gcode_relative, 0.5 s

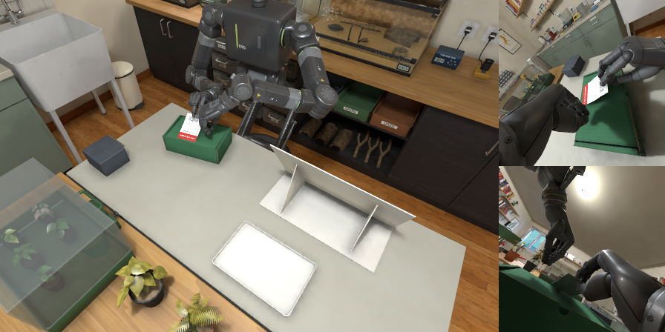R 486 -9 925, 92 18 -36, 35 8 93, 0, tips 15 41 123, 23 51 125, 6 52 124, -10 43 56, -22 42 51. L 522 83 933, 6 -9 -99, -59 80 -11, 0, tips 14 -42 124, 22 -51 126, 4 -50 125, -12 -51 121, -27 -53 109. Base. Camera 1176 644 1660, -58 -34 -75, -52 86 1

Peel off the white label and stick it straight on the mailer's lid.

T1 G91 G1 X-5.0 Y1.3 Z-15.8 A0.0 B0.0 C0.0 S0.2
T2 G91 G1 X9.1 Y-7.9 Z-5.3
